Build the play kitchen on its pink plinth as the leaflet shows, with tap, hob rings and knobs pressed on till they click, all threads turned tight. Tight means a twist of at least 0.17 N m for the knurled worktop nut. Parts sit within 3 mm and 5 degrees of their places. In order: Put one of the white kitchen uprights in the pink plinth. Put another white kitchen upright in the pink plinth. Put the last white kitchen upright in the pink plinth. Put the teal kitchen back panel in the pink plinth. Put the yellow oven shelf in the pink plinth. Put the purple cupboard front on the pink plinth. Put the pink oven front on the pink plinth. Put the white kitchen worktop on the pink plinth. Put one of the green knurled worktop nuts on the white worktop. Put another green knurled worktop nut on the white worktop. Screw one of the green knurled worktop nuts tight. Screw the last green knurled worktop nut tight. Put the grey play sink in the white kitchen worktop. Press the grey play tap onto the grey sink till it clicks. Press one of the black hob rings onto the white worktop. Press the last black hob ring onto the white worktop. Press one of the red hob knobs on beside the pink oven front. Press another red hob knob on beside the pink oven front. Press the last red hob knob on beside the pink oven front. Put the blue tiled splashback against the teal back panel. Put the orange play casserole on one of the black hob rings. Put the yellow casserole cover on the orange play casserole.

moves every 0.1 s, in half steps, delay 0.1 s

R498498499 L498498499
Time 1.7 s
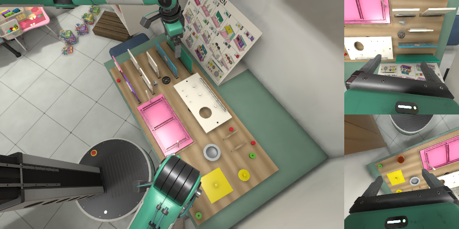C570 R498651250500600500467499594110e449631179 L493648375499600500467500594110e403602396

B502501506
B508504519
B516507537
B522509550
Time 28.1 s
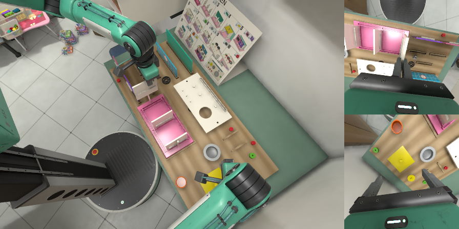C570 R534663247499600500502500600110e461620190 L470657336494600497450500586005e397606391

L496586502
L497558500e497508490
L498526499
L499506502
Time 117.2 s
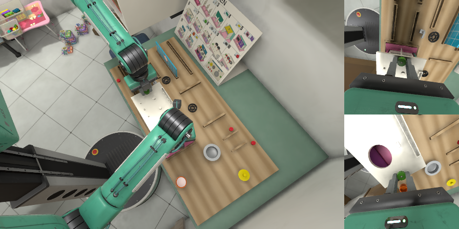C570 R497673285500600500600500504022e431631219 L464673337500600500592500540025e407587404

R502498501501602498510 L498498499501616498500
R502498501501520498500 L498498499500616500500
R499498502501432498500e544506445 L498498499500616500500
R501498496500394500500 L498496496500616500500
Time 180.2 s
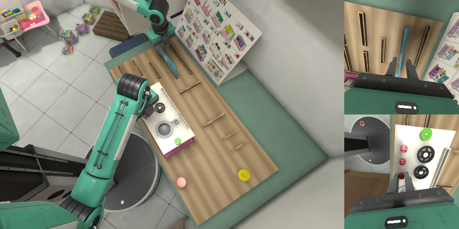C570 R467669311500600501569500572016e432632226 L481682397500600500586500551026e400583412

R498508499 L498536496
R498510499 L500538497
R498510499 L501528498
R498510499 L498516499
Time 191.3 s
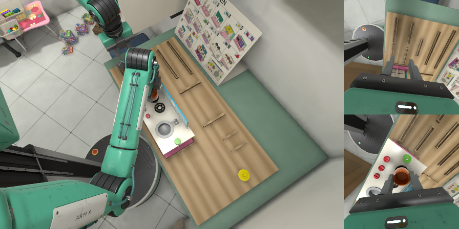C570 R472666331500600501524499597043e453630241 L444656370500600500586500551040e374572425

hold
R500502497
R500506497502500501500
R500508497
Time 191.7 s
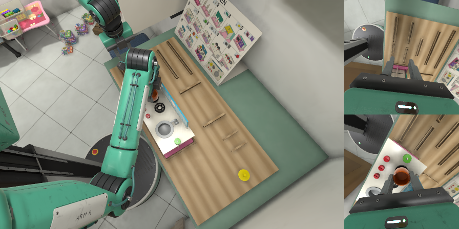C570 R472667331499600501524499597043e453630241 L444656370500600500586500551040e374572425

R500508497
R500508497
R500508497
hold
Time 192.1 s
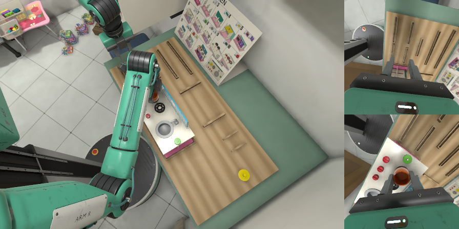C570 R472669331499600501525499597043e453630240 L444656370500600500586500551040e374572425

hold
R500498497500500500511
hold
hold
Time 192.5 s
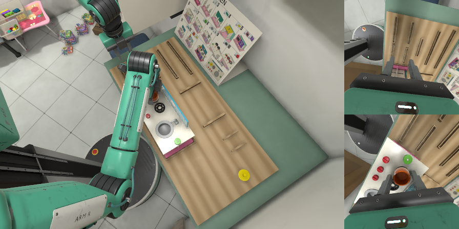C570 R472669331499600501525499597054e453630240 L444656370500600500586500551040e374572425

hold
R500492497
R500462497
R500430497
R505414494
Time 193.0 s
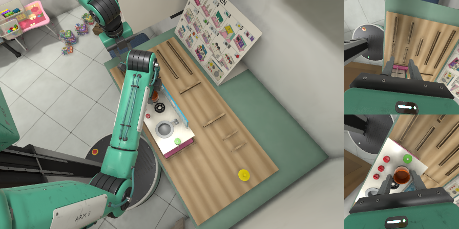C570 R472666331499600501524499597054e453630241 L444656370500600500586500551040e374572425

R514414485499502502497e522494517
R535440466500510500500e540492493
R560470447500516500500e559490462
R580490430500520500500e554490445
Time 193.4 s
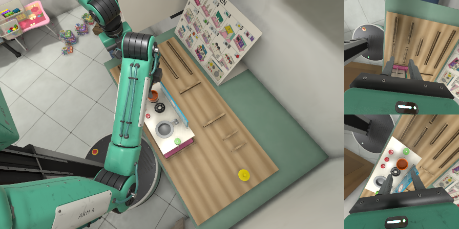C570 R476649328499600501528499596051e458629242 L444656371500600500586500551040e374572425

R593496420500522500495e537492440
R594500415500524500500e526492442
R594498418500524500497e525490446 L497498498
R594500418498524499500e526488449
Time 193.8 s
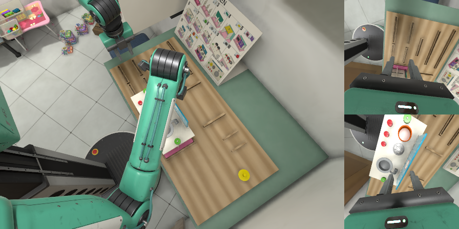C570 R496648311499600502543499590046e467627229 L445656370500600500586500551040e374572425

R594500418498524499497e526486452
R596500419498524499500
R596498419498524499497
R594498418500524500500
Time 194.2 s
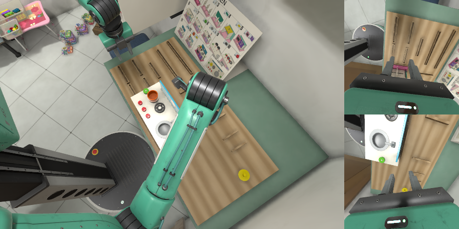C570 R517648294499600501559500580040e472625218 L444656370500600500586500551040e374572425

R594498418501524498497
R593498420500522497500
R594500418498524499497e536476472
R593514420498524499500
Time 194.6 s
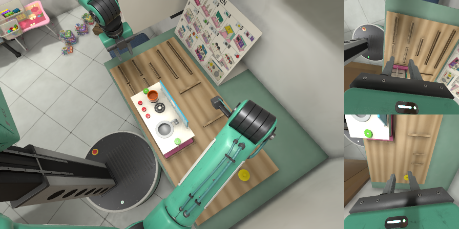C570 R539648276499600501573500568034e477621211 L444656370500600500586500551040e374572425

R589530425498522499500
R574558438500518497500
R556586452500514497500
R530608470500508500500
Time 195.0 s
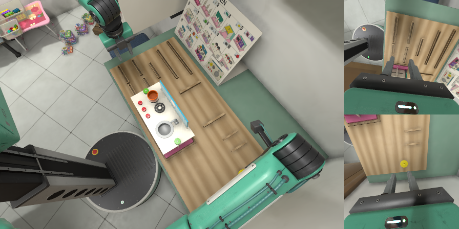C570 R559656259500600501584500555031e483617207 L444656370500600500586500551040e374572425

R512618487500504500500
R502620497
R496614502500500497500
R495590504
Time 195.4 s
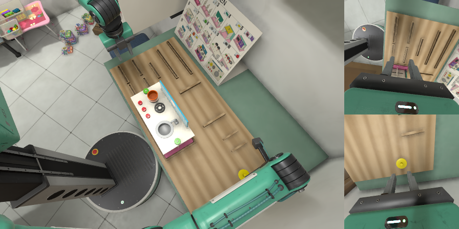C570 R564681255499600501586501551031e482618210 L444656370500600500586500551040e374572425

R495558504
R496528502
hold
R497500500
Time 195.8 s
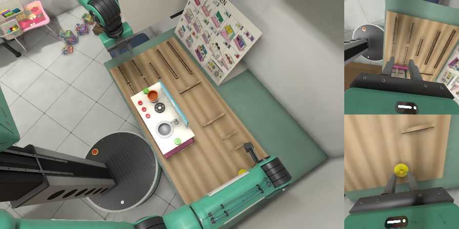C570 R563695255500600501586500551031e481620214 L444656370500600500586500551040e374572425

Re507496498
R497498500
hold
hold
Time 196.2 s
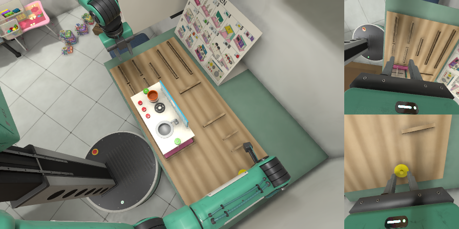C570 R563696255500600501586500551031e482619214 L444656370500600500586500551040e374572425

hold
R497498500
hold
R497498500
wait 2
R497516500
R497532500
R497526500
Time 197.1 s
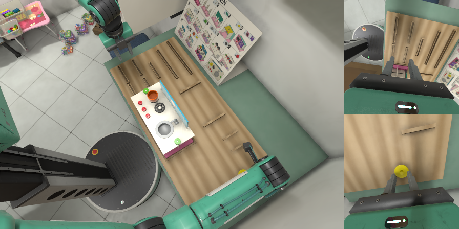C570 R563697256500600501586500551031e482619214 L444656370500600500586500551040e374572425

R498510499500500500469
hold
hold
hold
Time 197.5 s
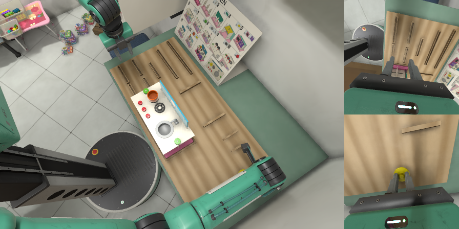C570 R563701256500600501586500551011e482620216 L444656370500600500586500551040e374572425

R497492500
R497462500
R498424499
R497394498
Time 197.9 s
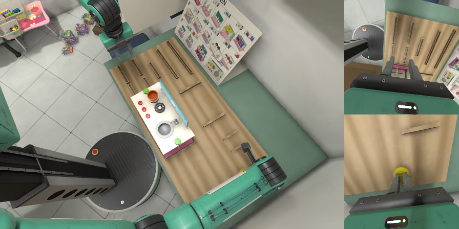C570 R563697256500600501586500551010e482620214 L444656370500600500586500551040e374572425

R498378499
R493372502
R486374509e516486482
R468384526
